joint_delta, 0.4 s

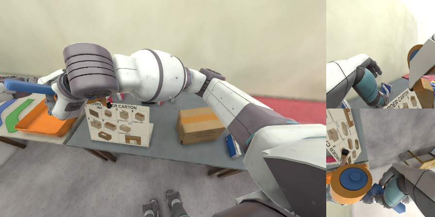R joints 78 16 -67 134 46 -73 -90, 459 249 522, 76 65 -8, -46 44 -77, 16, tips 22 38 153, 30 76 154, 6 73 151. L joints 106 66 -117 90 5 53 109, 647 270 385, -20 -75 -63, -63 59 -50, 70, tips 21 -13 154, 30 -103 154, 6 -103 155. Torso joints 556. Base. Head -14 52. Camera 120 -18 769, 60 -15 -78, -25 -97 0

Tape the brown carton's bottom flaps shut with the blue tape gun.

R503501500502501497499485t492526490i499484494m501489495 L501500500501499499501499t500500500i500500500 B516497573 E499500
